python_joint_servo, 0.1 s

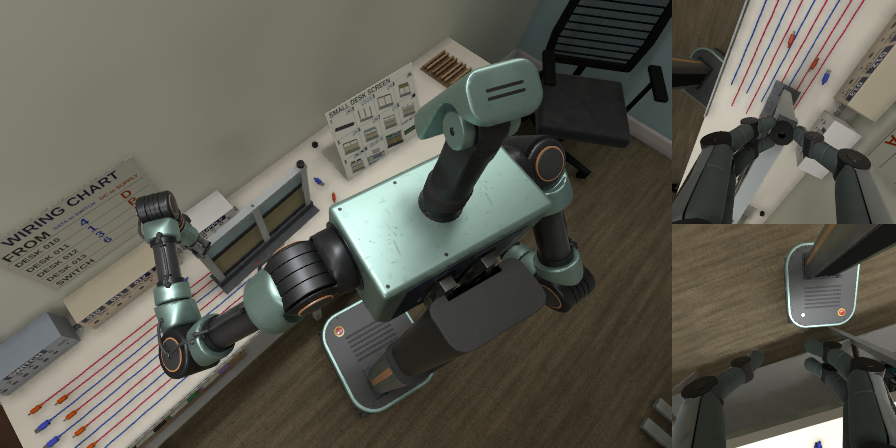R joints -49 9 120 9 -74 -85, 130 -256 84, -5 4 -100, 2 100 4, 45, tips 0 -31 145, 12 30 146, -12 30 146. L joints 3 50 106 54 -104 -125, 414 435 292, -2 -2 -100, 75 67 -3, 17, tips 0 17 145, 12 -16 146, -12 -17 146. Torso joints 878. Base. Camera -123 280 1271, 38 -21 -90, -48 -88 0
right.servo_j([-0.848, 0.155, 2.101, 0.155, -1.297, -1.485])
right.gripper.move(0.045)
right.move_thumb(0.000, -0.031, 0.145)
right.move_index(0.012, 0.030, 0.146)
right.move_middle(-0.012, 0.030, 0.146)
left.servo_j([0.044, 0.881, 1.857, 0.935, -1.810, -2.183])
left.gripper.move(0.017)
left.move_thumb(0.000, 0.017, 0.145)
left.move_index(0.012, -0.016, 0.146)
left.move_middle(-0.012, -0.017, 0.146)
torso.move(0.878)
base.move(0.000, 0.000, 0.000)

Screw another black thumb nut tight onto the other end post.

right.move_thumb(0.000, -0.032, 0.145)
right.move_index(0.012, 0.031, 0.146)
right.move_middle(-0.012, 0.031, 0.146)
left.servo_j([0.058, 0.857, 1.857, 0.904, -1.838, -2.694])
left.gripper.move(0.001)
left.move_thumb(0.000, 0.012, 0.143)
left.move_index(0.012, -0.012, 0.145)
left.move_middle(-0.012, -0.012, 0.144)
